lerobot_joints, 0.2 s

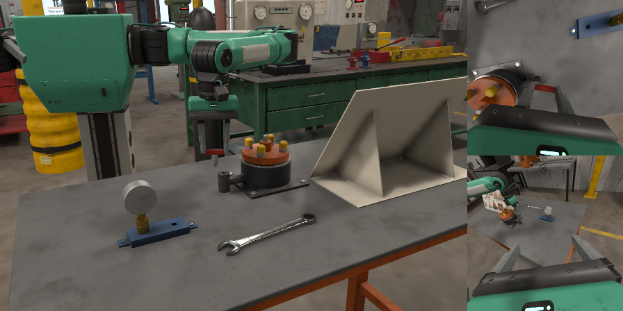R joints 68 48 -39 141 -103 73 34, 444 -82 336, 47 71 -53, 82 -58 -4, 110. L joints 89 71 -88 110 -90 90 38, 527 404 130, 2 -1 -100, -2 -100 1, 43. Torso joints 655. Base. Camera 1394 374 426, -94 8 -35, 9 100 -2
{"right_j1.pos": 67.7, "right_j2.pos": 48.0, "right_j3.pos": -39.1, "right_j4.pos": 141.1, "right_j5.pos": -103.2, "right_j6.pos": 72.6, "right_j7.pos": 33.6, "right_grip.pos": 100, "left_j1.pos": 89.0, "left_j2.pos": 71.0, "left_j3.pos": -88.0, "left_j4.pos": 109.9, "left_j5.pos": -90.3, "left_j6.pos": 89.9, "left_j7.pos": 37.8, "left_grip.pos": 39, "t1.pos": 654.8, "forward.pos": 0.0, "left.pos": 0.0, "turn_left.pos": 0.0}

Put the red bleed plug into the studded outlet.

{"right_j1.pos": 67.6, "right_j2.pos": 48.0, "right_j3.pos": -39.1, "right_j4.pos": 141.1, "right_j5.pos": -103.2, "right_j6.pos": 72.6, "right_j7.pos": 33.6, "right_grip.pos": 100, "left_j1.pos": 88.9, "left_j2.pos": 75.0, "left_j3.pos": -87.1, "left_j4.pos": 113.1, "left_j5.pos": -90.0, "left_j6.pos": 90.8, "left_j7.pos": 52.7, "left_grip.pos": 27, "t1.pos": 654.8, "forward.pos": 0.0, "left.pos": 0.0, "turn_left.pos": 0.0}
